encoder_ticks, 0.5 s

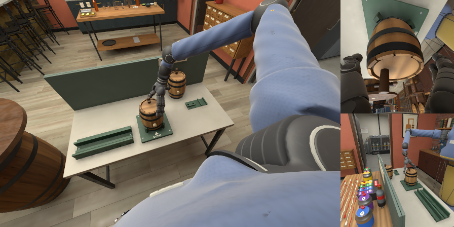R joints 102 52 -124 107 -47 19 -29, 693 -240 224, -10 43 -90, -99 5 13, 152, tips 0 -101 171, 15 99 173, -15 99 173. Torso joints 878. Base. Camera 124 -45 887, 54 -31 -79, -50 -87 0
3207,2637,638,3270,1515,2266,1714,152,0,-101,171,15,99,173,-15,99,173,878,0,0,2048

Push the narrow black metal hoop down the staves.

3193,2795,647,3295,1584,2275,1641,152,0,-102,171,15,101,172,-15,100,172,885,0,0,2048
